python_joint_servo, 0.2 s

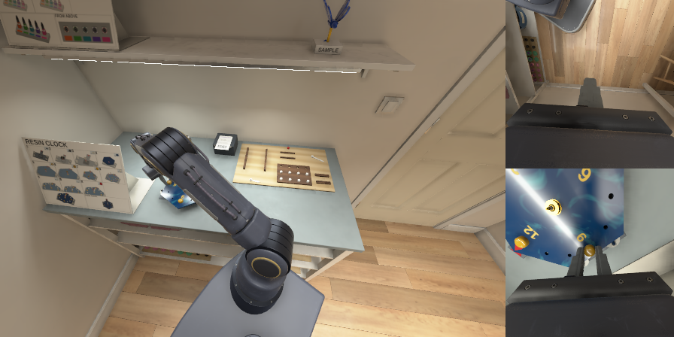R joints -17 59 -35 62 10 64 -3, 617 -214 60, 0 -1 -100, 7 100 -1, 19. L joints 61 -33 12 120 -6 76 -21, 171 380 251, 1 0 -100, -48 88 0, 0. Torso joints 535. Base. Head -54 49. Camera 19 -63 686, 39 -53 -75, -81 -59 0
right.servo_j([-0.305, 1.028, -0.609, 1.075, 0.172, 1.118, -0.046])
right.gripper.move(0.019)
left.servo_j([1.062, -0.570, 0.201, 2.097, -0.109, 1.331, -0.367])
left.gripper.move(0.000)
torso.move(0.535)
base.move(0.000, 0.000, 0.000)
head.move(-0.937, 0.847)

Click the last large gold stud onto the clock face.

right.servo_j([-0.303, 1.037, -0.607, 1.089, 0.172, 1.095, -0.045])
right.gripper.move(0.000)
left.servo_j([1.063, -0.569, 0.204, 2.096, -0.109, 1.331, -0.365])
head.move(-0.935, 0.847)
